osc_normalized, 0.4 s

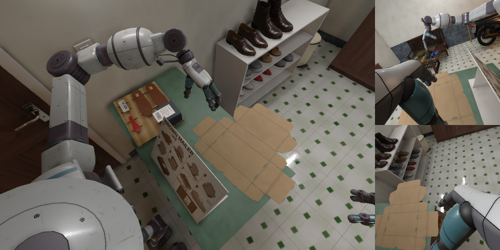R 721 -341 1097, -38 70 -60, 84 0 -54, 119, tips 21 -14 152, 30 130 154, 6 130 155. L 609 274 1133, -13 -17 -98, -28 95 -13, 119, tips 21 14 152, 30 -130 154, 6 -130 154. Base. Camera 309 -91 1735, 26 44 -86, 78 -62 -7

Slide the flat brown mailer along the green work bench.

[0.000, 0.000, 0.000, 0.000, 0.000, 0.000, -1.00, 0.000, 0.000, 0.000, 0.000, 0.000, 0.000, 0.000, 0.000, 0.000, 0.000, 0.000, 0.000, 0.000, 0.000, 0.000, -1.00, 0.000, 0.000, 0.000, 0.000, 0.000, 0.000, 0.000, 0.000, 0.000, 0.046, 0.059, -0.020]
